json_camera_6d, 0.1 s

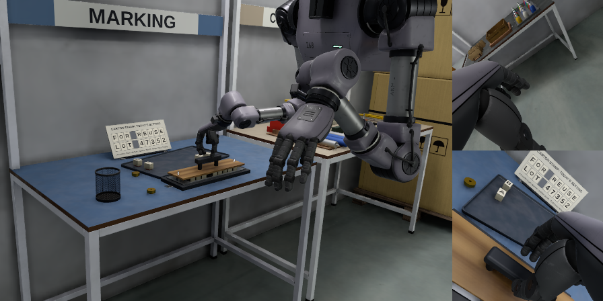R -70 9 1529, -5 96 26, -73 -21 65, 36, tips 15 21 124, 23 72 125, 5 72 125, -11 40 65, -27 38 59. L 124 46 783, -5 97 25, 65 -16 74, 96, tips 15 12 123, 26 -105 124, 5 -106 125, -16 -106 122, -40 -102 103. Base. Camera 501, 5 -96 -26
{"right": {"position": [-0.070, 0.009, 1.529], "rotation": [-0.682, 0.161, -0.713, -0.730, -0.211, 0.650], "gripper": 0.036, "thumb": [0.015, 0.021, 0.124], "index": [0.023, 0.072, 0.125], "middle": [0.005, 0.072, 0.125], "ring": [-0.011, 0.040, 0.065], "little": [-0.027, 0.038, 0.059]}, "left": {"position": [0.124, 0.046, 0.783], "rotation": [-0.759, -0.205, 0.617, 0.648, -0.159, 0.744], "gripper": 0.096, "thumb": [0.015, 0.012, 0.123], "index": [0.026, -0.105, 0.124], "middle": [0.005, -0.106, 0.125], "ring": [-0.016, -0.106, 0.122], "little": [-0.040, -0.102, 0.103]}, "base": [0.000, 0.000, 0.000]}

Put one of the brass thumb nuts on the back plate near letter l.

{"right": {"position": [-0.115, -0.007, 1.520], "rotation": [-0.502, 0.204, -0.840, -0.864, -0.170, 0.474], "gripper": 0.037, "thumb": [0.015, 0.021, 0.124], "index": [0.023, 0.073, 0.125], "middle": [0.005, 0.072, 0.125], "ring": [-0.012, 0.040, 0.065], "little": [-0.027, 0.038, 0.059]}, "left": {"position": [0.123, 0.046, 0.783], "rotation": [-0.759, -0.205, 0.617, 0.648, -0.159, 0.744], "gripper": 0.096, "thumb": [0.015, 0.012, 0.123], "index": [0.026, -0.105, 0.124], "middle": [0.005, -0.106, 0.125], "ring": [-0.016, -0.106, 0.122], "little": [-0.040, -0.102, 0.103]}, "base": [0.000, 0.000, 0.000]}
